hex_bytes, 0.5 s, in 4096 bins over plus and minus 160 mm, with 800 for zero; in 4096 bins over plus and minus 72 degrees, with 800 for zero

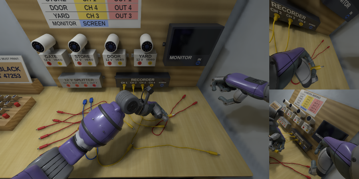R 309 306 305, -18 92 36, -40 -40 82, 13, tips 17 27 107, 17 66 108, 6 44 74, -10 40 66. L 150 434 285, 80 47 -37, -10 -51 -85, 1, tips 16 -34 107, 19 -55 108, 7 -45 63, -10 -43 55. Base. Head 0 43. Camera 514, 0 68 74, 100 0 0

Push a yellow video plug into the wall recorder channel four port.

800800800800800800DCA80080080080080080080080080080080080090561662E7F3A4D53BFFF8057F27FE80480D7F9800800800800800800800800800800800
